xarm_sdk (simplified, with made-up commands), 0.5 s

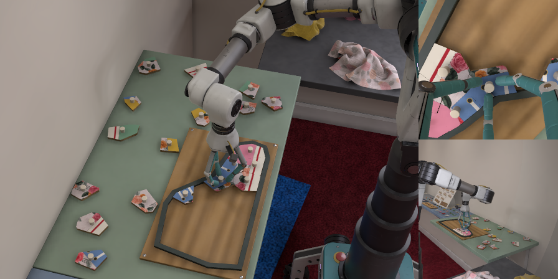R 488 16 30, 0 0 -100, 100 -6 0, 24, tips 0 -17 199, 17 10 199, -15 9 199. Base. Camera 378 1156 1420, 9 -67 -73, -99 -13 1
arm.set_servo_cartesian([488.1, 15.9, 29.7, 179.9, -0.1, 86.6])
arm.set_gripper_position(115)
arm.move_thumb(0.0, -17.4, 199.4)
arm.move_index(17.0, 9.9, 199.3)
arm.move_middle(-15.0, 9.0, 199.3)
base.move(0.0, 0.0, 0.0)

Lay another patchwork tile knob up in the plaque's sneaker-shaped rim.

arm.set_servo_cartesian([489.4, 9.2, 58.4, 180.0, -0.1, 86.2])
arm.set_gripper_position(137)
arm.move_thumb(0.0, -20.5, 199.4)
arm.move_index(17.9, 10.1, 199.3)
arm.move_middle(-18.1, 10.0, 199.3)
